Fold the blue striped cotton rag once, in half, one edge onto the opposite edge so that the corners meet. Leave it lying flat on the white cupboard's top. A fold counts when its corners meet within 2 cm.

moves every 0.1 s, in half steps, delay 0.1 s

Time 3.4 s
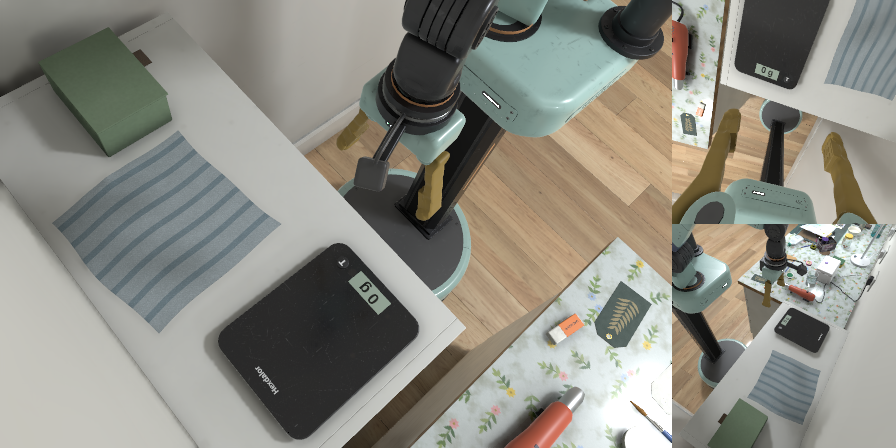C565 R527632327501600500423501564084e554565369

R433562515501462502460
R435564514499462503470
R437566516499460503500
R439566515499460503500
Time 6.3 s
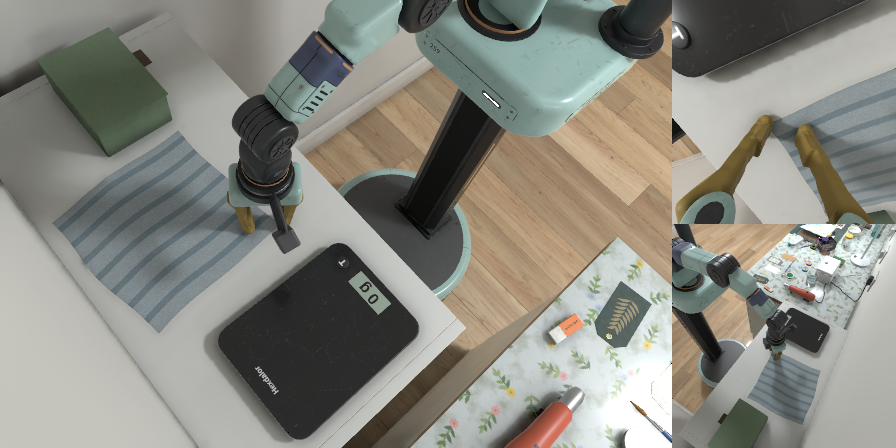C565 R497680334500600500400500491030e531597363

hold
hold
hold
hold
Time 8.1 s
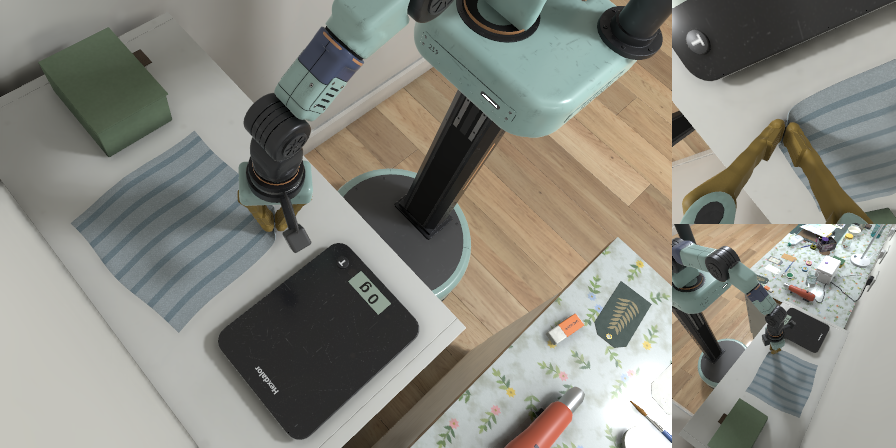C565 R502677334499600500400499490002e534589362

hold
hold
hold
hold
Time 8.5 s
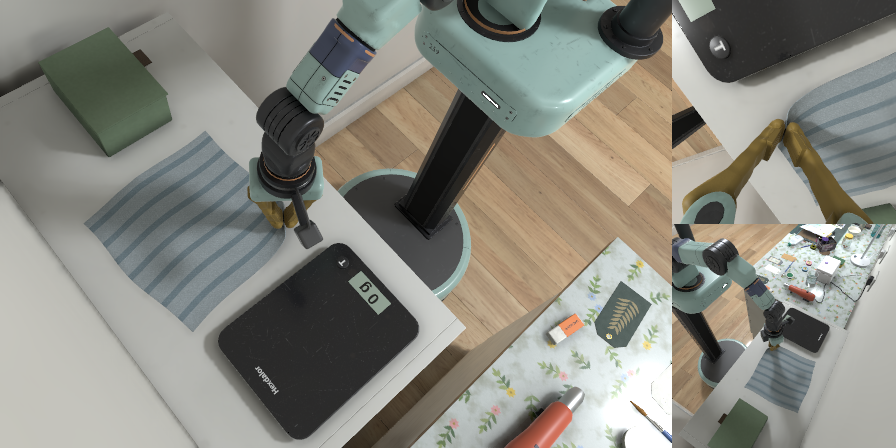C565 R503677334500600500400500491002e534589363

R489492500500514500500
R476484499500528500500
R461478500496536501500
R453472501493536505500
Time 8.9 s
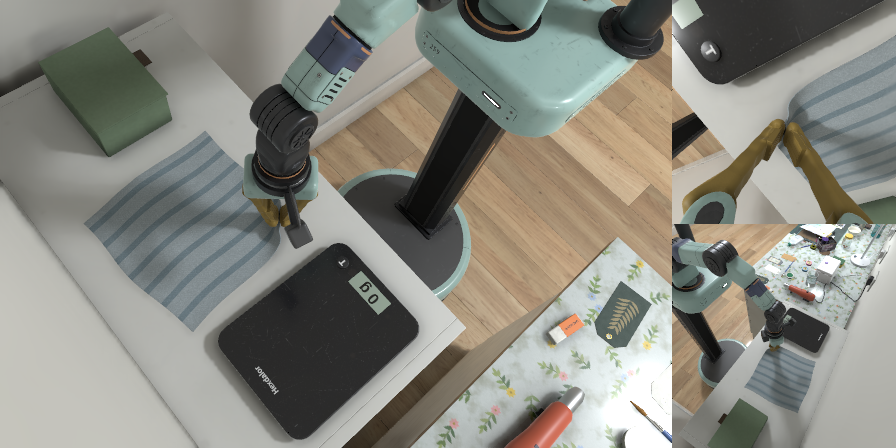C565 R500675334500600500400500504002e533590364

R442470501491534510500
R436468501489530515500
R434470502489530515500
R435470504486530514500
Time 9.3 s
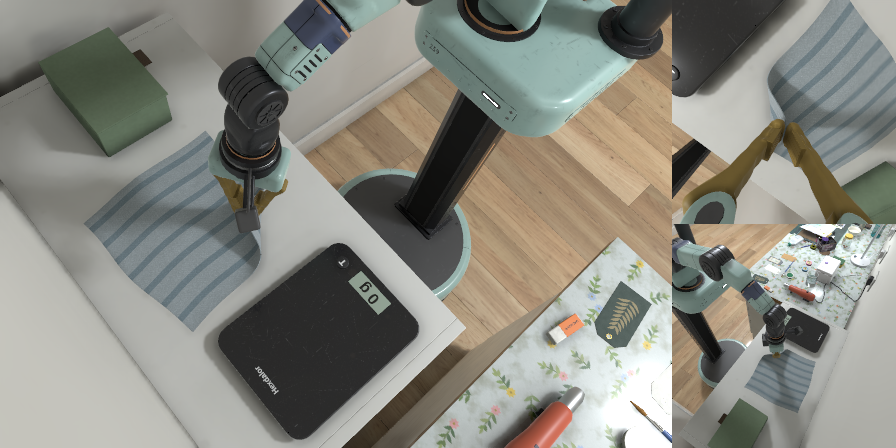C565 R487668334491599493404494528002e530591367

R432474507486530514500
R430476514487530516500
R432478524489532515500
R436478535488532513500
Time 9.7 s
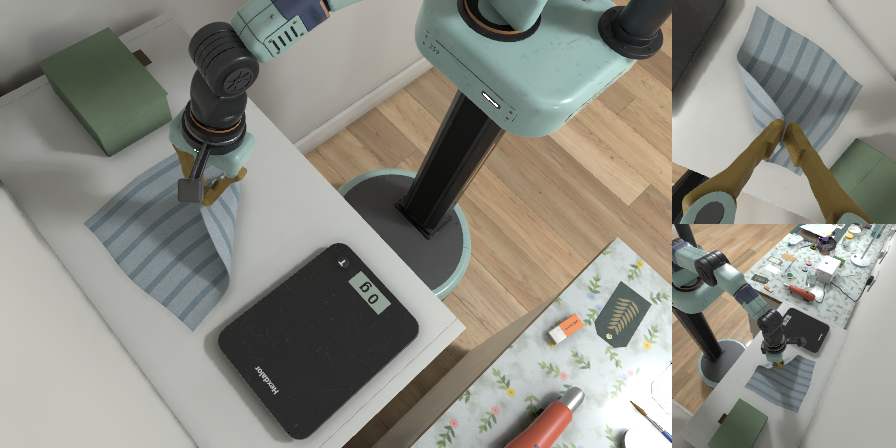C565 R475663336481597488412489547002e528592369

R441480546489532511500
R448482554490534508500
R462490557493534503500
R479502557495534498500
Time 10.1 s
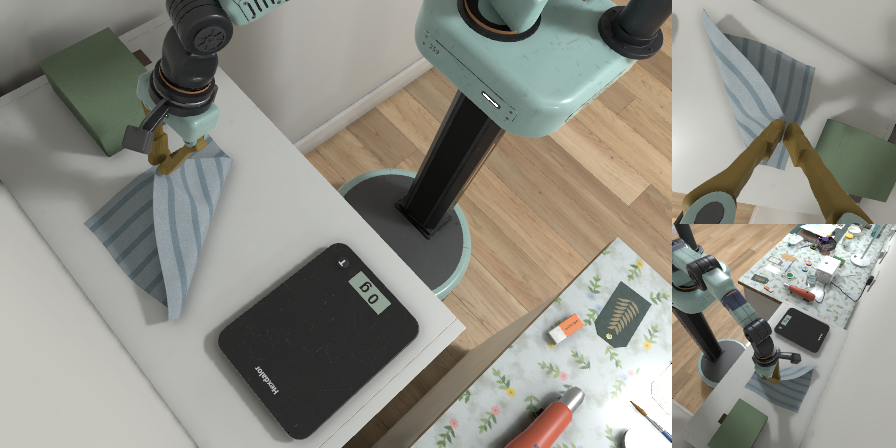C565 R462659347470594486429488570002e524592376

R501514553497534493500
R522524545499534485500
R536536533500532483500
R540544525499530481500
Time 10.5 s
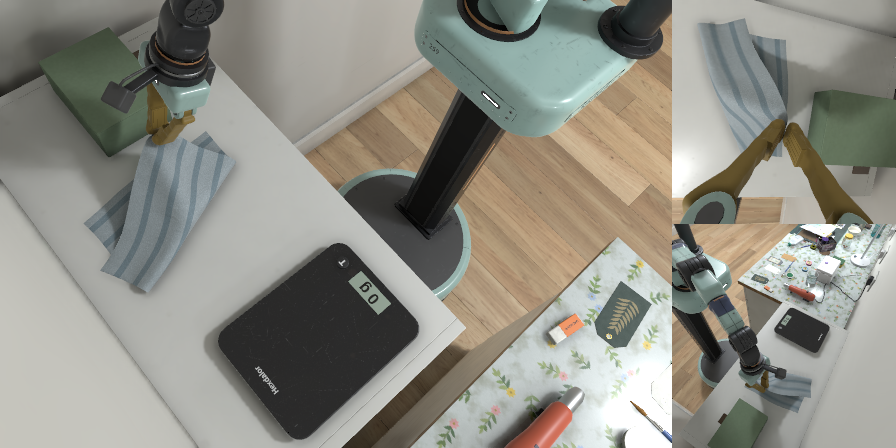C565 R462661356473596490445494583001e524590379

R539548519499530481500
R536548516502532482500
R531542514501532485500
R524532512500532489500
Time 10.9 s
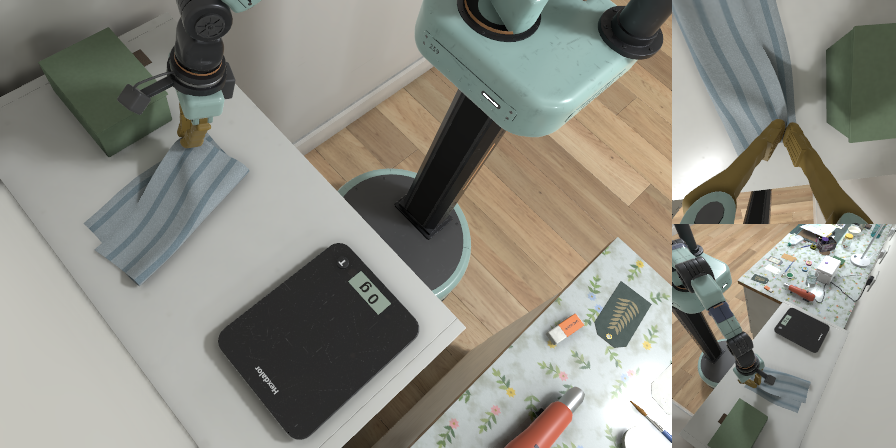C565 R471672361485599495468500595001e523592380

R512518508500520494500
R504508505
hold
R500500500500500500500
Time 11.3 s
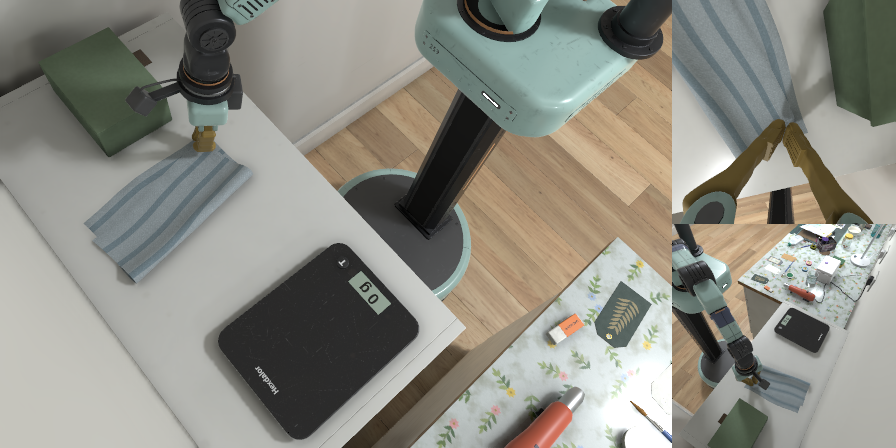C565 R473676363488599496480502598001e522593380

hold
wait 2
R497490503501502497529
R492480507502504495500
R485482512504504494500
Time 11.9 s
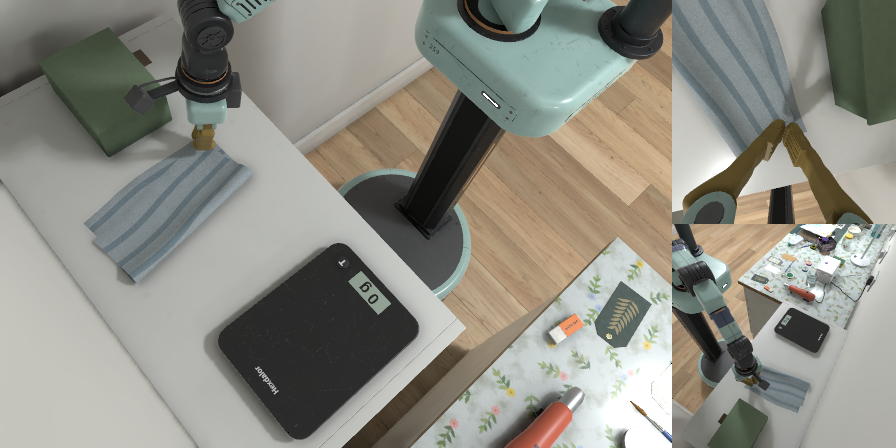C565 R473674363490599497481501598001e522593380

R484492515504504494500
R489498511
hold
R500500500500500500500
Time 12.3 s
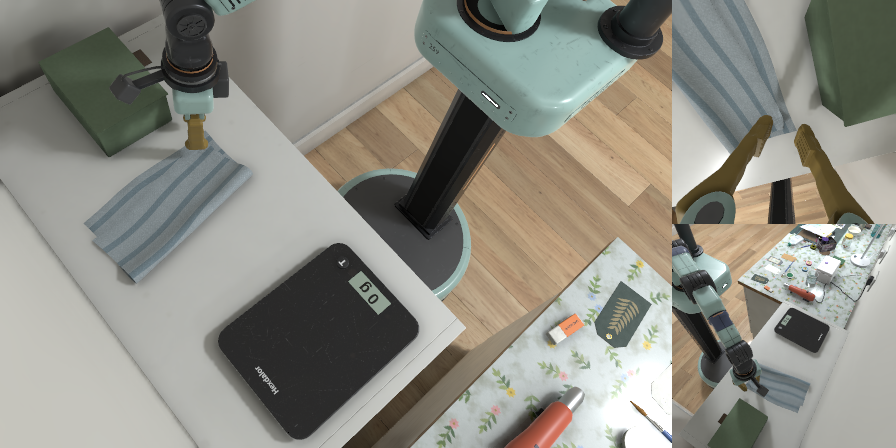C565 R470673365493600499483500599030e521598381

R500500500
hold
hold
hold
R508520499500500496500
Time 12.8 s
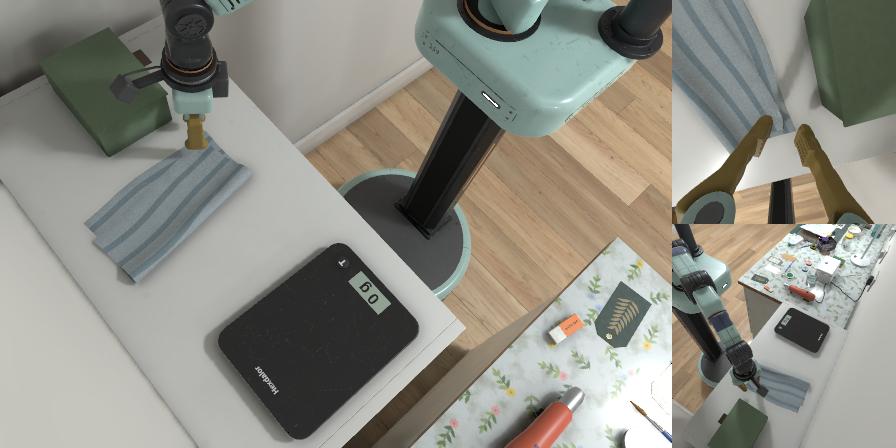C565 R470673365493600499483500599030e521599381

R516536496
R512534493
R505522492500500500470
R500512494
